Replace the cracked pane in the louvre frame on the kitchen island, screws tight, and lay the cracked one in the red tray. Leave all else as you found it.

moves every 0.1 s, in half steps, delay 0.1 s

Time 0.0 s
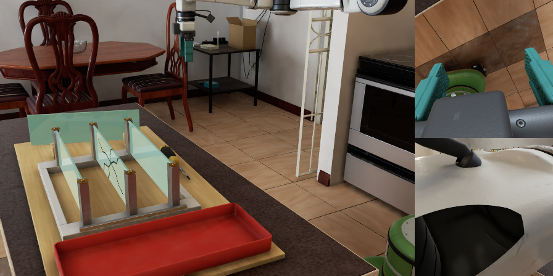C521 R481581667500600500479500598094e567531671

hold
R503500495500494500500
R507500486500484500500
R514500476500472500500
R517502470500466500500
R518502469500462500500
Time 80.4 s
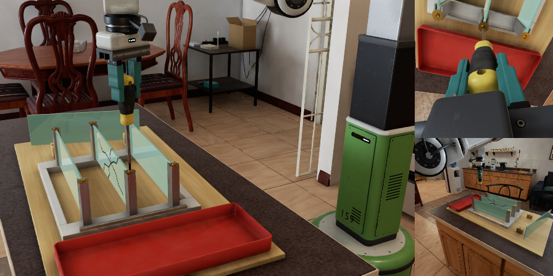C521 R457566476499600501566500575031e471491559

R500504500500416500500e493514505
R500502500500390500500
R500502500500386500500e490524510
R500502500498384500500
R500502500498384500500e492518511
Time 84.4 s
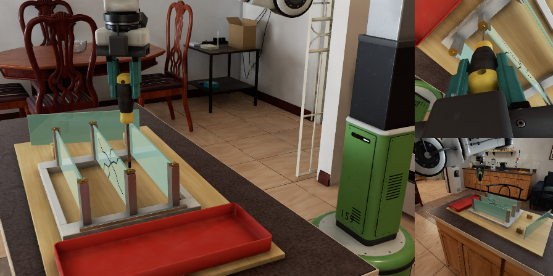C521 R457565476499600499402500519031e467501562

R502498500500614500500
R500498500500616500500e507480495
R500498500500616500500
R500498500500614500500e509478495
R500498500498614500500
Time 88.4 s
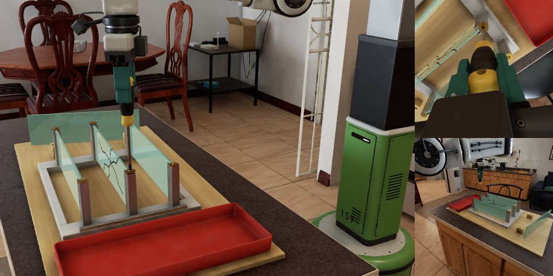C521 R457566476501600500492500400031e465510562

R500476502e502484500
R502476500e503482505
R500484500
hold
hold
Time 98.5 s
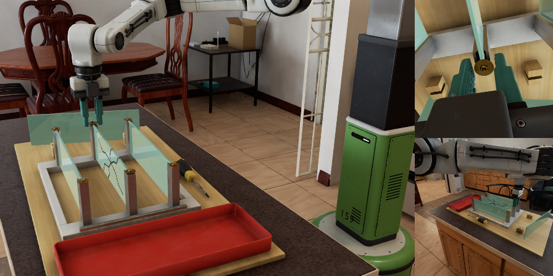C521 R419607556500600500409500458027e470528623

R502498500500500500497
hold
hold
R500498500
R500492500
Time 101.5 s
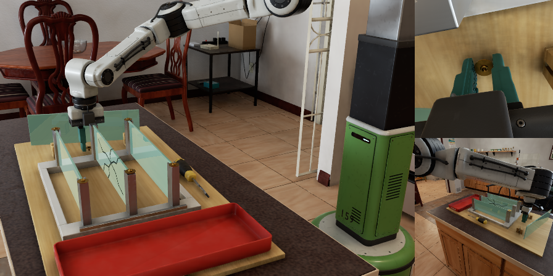C521 R410634576500600500410500457022e473544625

R500500498
hold
R502500498500500500513
hold
R500500500
hold
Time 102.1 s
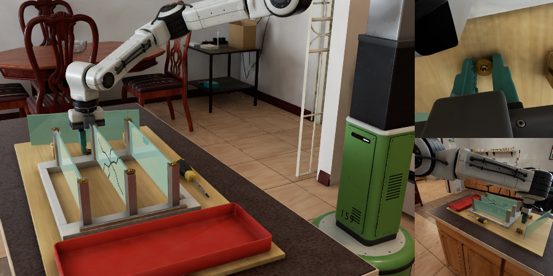C521 R410635576500600500410500457022e473544625

hold
hold
hold
hold
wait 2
R500494500
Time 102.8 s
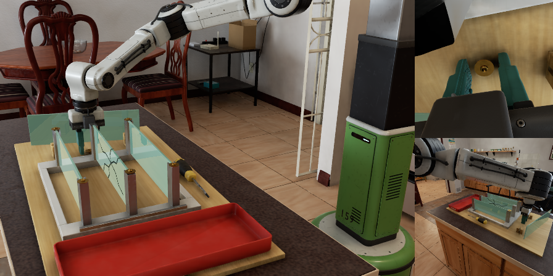C521 R410636576500600500410500457035e473544625

R500468500
R500436500
R500408502e498444522
R502394500e498434522
R502388498e499432518
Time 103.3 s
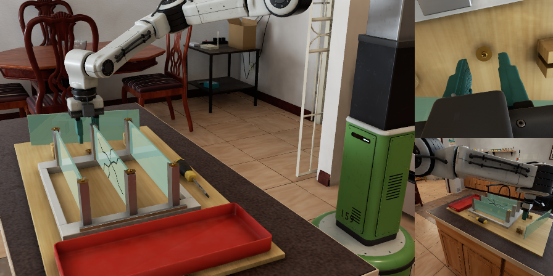C521 R410624576500600500410500457035e473538628

R504392490e500438512
R516416464e496454499
R532446432e489468482
R544476408e480486464
R546492400e479496456
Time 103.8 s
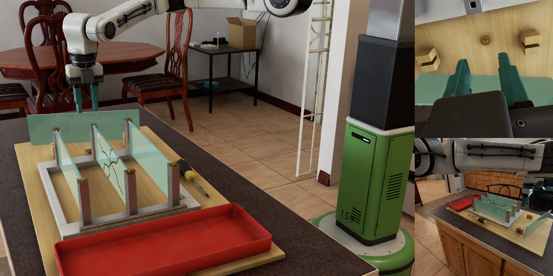C521 R414600568500600500410500457035e472524630

R550502397e480504454
R548496399e479500448
R550504399e479508444
R546498396e480502438
R548502397e480510430
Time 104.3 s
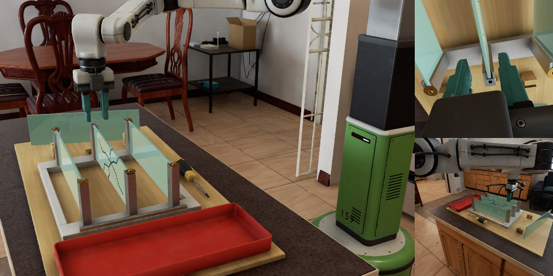C521 R426599542500600500410500457035e467523616

R548498399e484504430
R548500399e485508422
R548498399e488500419
R548502399
R548500399
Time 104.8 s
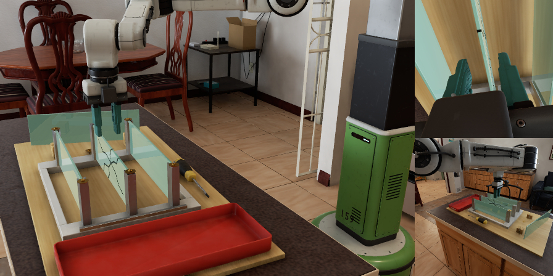C521 R439600515500600500410500457035e462525596

R548500399
R548500399e505504410
R548498401e510500408
R545498406e514500409
R535500425
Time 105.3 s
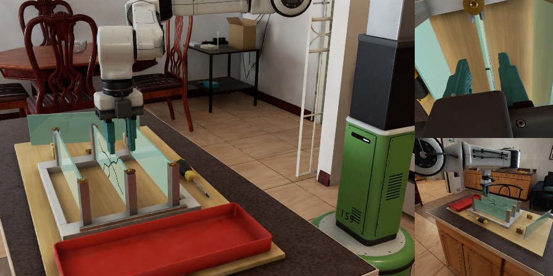C521 R452600488500600500410500457035e463527572

R526498446
R513500474
R506500491
hold
hold
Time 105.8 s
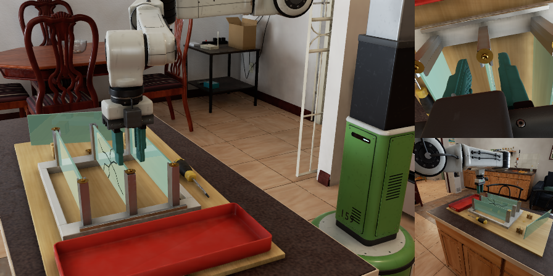C521 R457600476500600500409500458035e465528561

R498518500
R498536500
R500536500
R500522502
hold
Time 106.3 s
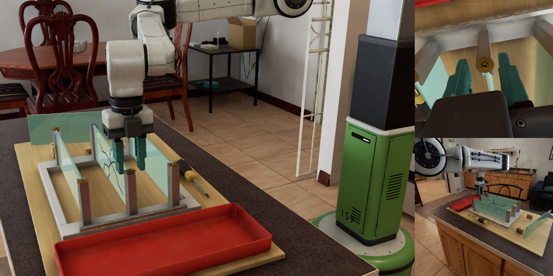C521 R457605476500600500410500457035e466531560

R500502500
hold
R500500500500500500497
hold
hold
R502498500
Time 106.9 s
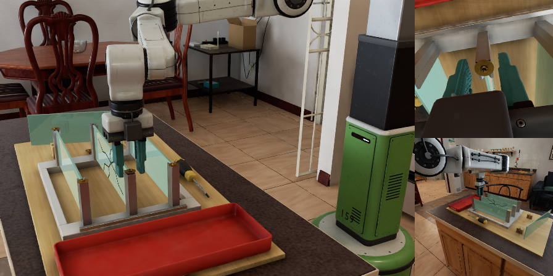C521 R457607476500600500410500457032e466532560

R502498500500500500497
hold
R500500500500500500497
hold
R500498500498500500497
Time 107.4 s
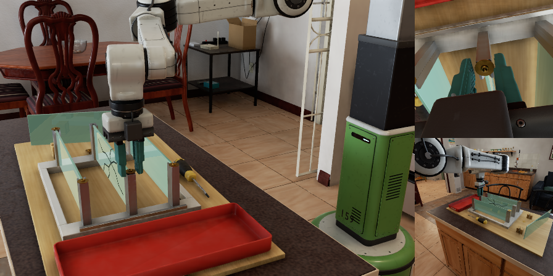C521 R457606476500600500410500457026e466532560

R500498500
R500500500500500500497
hold
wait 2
R500496500
R500488500e498484498
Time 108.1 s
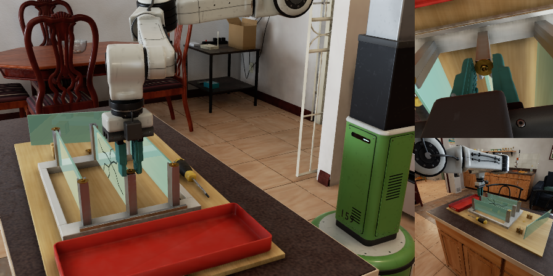C521 R457606476500600500410500457022e466532560

R500480500e498482500
R502478500
R500486500
R500492500
hold
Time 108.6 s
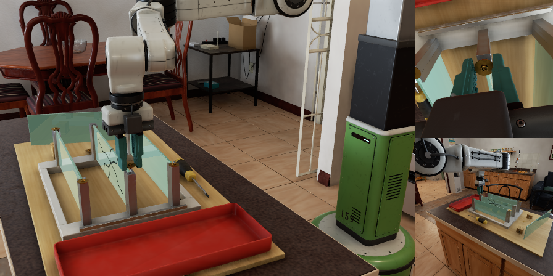C521 R457603476500600500410500457022e466529560

hold
hold
R517486507
R538476515
R565480525
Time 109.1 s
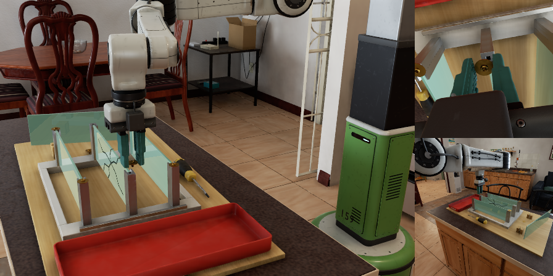C521 R460601477500600500410500457022e465528561

R586492533e493494531
R597498535e494494525
R601500536e497498518
R601500536e498504510
R599500537e499502506
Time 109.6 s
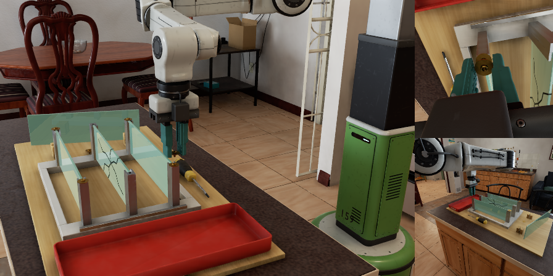C521 R483599485500600499410499457022e464527568

R593518536502502498500e500514502
R582530530e503524494
R561554521e506538491
R534574512e507548493
R515584507e509552495
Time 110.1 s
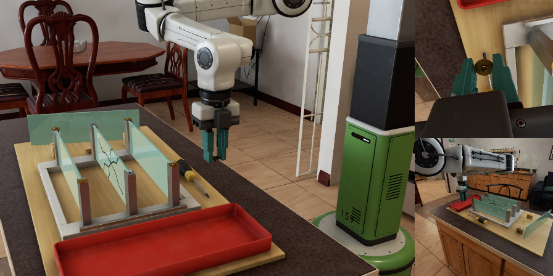C521 R503605492500600500409500458022e464532568

R504588503e511554498
R500586500e513554498
R500584500e513550498
R502570500
R500550500
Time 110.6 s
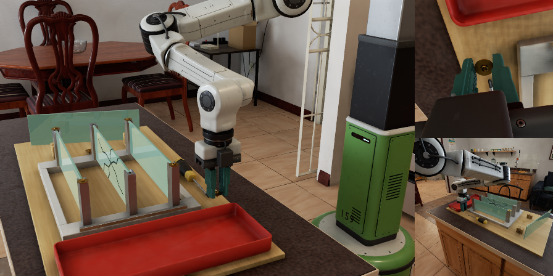C521 R504630493500600501409501458022e467546567

R500526500
hold
hold
R500500502500500500513
hold
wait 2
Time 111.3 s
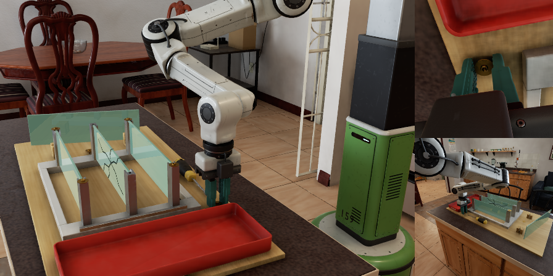C521 R505635493500600500409500458022e468550566

hold
hold
R500494498
R500472498
R500444500
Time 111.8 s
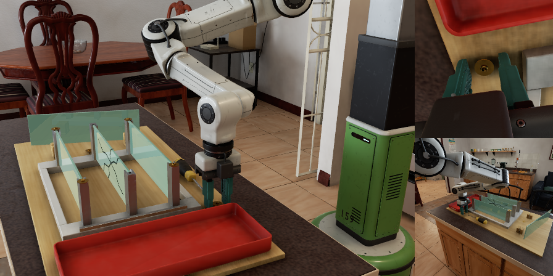C521 R504635493500600500409500458035e468550566

R500418502e485448504
R500404500e483436503
R496398501
R485404506500500500497
R457430515
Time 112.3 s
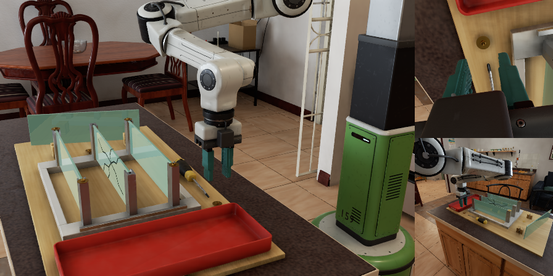C521 R504614493500600500409500458035e465537568

R427460526
R409482531
R403492534e493480564
R403496534e496482558
R402498536e497482550
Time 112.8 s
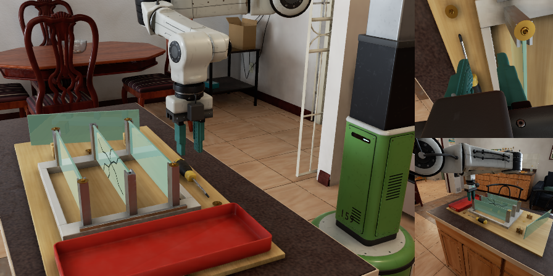C521 R486603499500600500409500458032e462529581

R402500536
R402498536
R403496534
R403496532
R407496533
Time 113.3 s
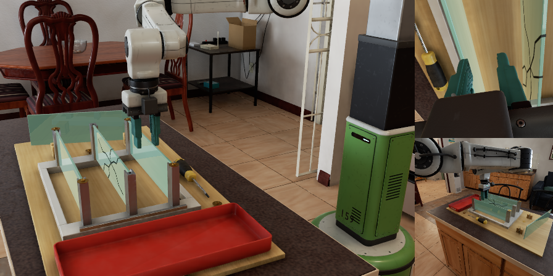C521 R462603508500600500409500458032e462526593

R413498532e501494516
R431498525e501492508
R450498518e501494506
R474498510
hold
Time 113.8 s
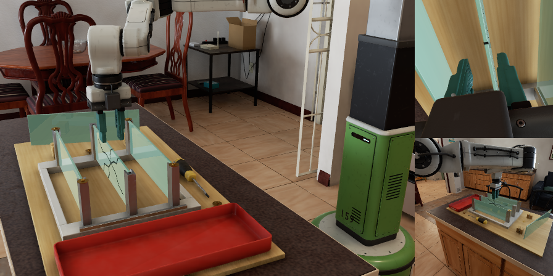C521 R439602516500600500409500458032e462525597

hold
hold
R500520498500498500500
R500540498
R502548498
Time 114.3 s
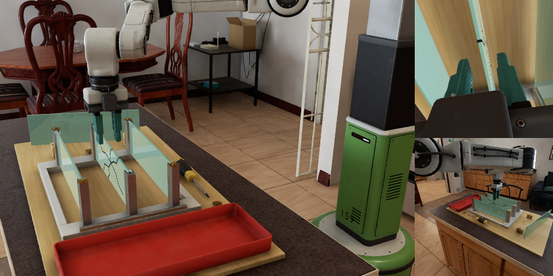C521 R438605516500600500410500457032e462526597

R502540500
R502526500
hold
hold
R500498500500500500468
hold
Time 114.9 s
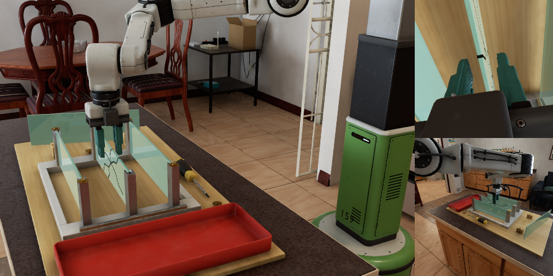C521 R439612516500600500410500457032e463532596

hold
hold
hold
hold
hold
hold
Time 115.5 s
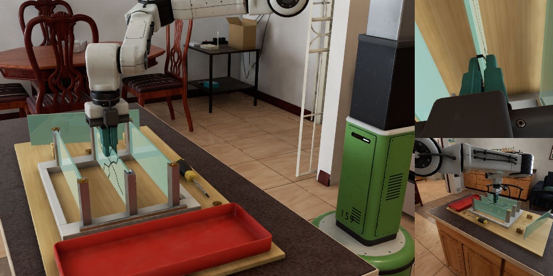C521 R439612516500600500410500457007e463531596

hold
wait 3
R500472500e498476502
R500444500
R500420500
R500412500
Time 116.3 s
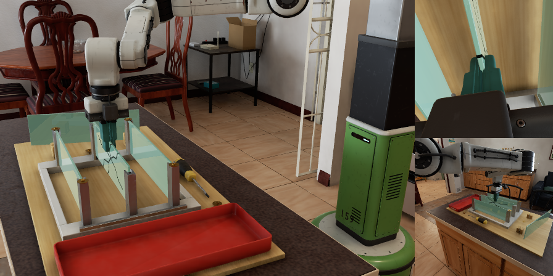C521 R438607516500600500410500457005e462528596

R500408500
R500412500e501446504
R500428500e502454502
R500446500e502466500
R500470500
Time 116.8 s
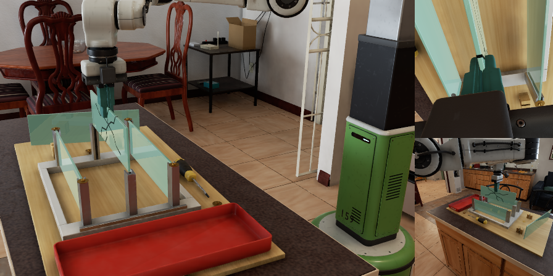C521 R438587516500600500410500457005e462515598

hold
hold
hold
R511496486500508498500
R520496469501518496500
